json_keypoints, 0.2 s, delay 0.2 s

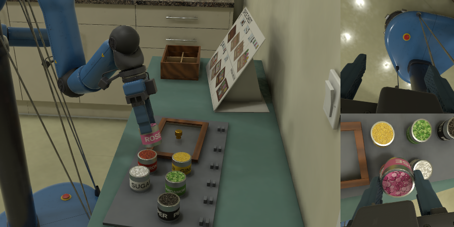R 219 -589 995, 13 -35 -93, -50 -83 24, 51. L 165 216 773, 0 0 -100, 0 -100 0, 94. Base. Camera -123 -1515 1542, 36 81 -46, 92 -40 1
{"right": {"points": [203.9, -548.0, 1106.6, 236.8, -559.9, 986.5, 201.6, -618.9, 1003.5]}, "left": {"points": [165.2, 215.8, 893.5, 165.1, 158.9, 773.4, 165.2, 272.9, 773.5]}, "base": [0.0, 0.0, 0.000]}

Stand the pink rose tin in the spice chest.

{"right": {"points": [254.2, -464.6, 1105.3, 295.5, -476.4, 989.2, 265.1, -528.0, 999.5]}, "left": {"points": [165.2, 216.0, 893.4, 165.2, 159.0, 773.4, 165.3, 273.0, 773.3]}, "base": [0.0, 0.1, 0.000]}
